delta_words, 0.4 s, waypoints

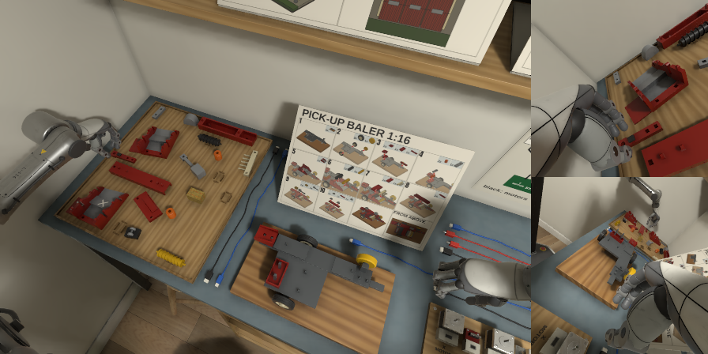R 383 703 155, 0 100 0, -91 -1 41, 40, tips 14 23 134, 25 79 135, 6 79 135, -11 79 131. L -509 789 624, 0 100 0, -30 0 -95, 22, tips 15 -31 134, 25 -70 135, 7 -70 136, -11 -43 71. Base. Camera 852, -2 84 54, 100 2 0

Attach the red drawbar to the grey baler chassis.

R away 1 tipaway 0 open 1t500500499i500500499m500501500r500500500 L right 7 down 38 away 11 cw 4 close 3t500498500i500502500m500502500r500500500 B500500500
